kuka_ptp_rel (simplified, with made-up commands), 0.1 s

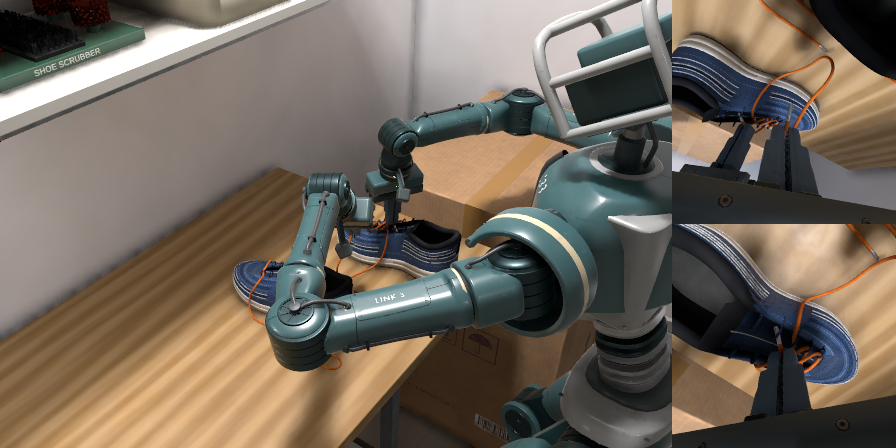R joints 86 11 -86 86 78 -96 99, 480 0 116, 12 -8 -99, 43 90 -2, 2. L joints 76 59 -73 115 93 -61 -2, 462 136 164, 25 -55 -80, 84 53 -10, 2. Torso joints 373. Base. Camera -278 889 919, 59 -56 -57, -70 -71 -3

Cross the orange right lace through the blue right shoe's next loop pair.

R: PTP_REL {A1 0.28, A2 -0.87, A3 -1.23, A4 0.78, A5 -2.02, A6 -1.28, A7 5.08}
R: GRIP(0.0)
L: GRIP(0.0)
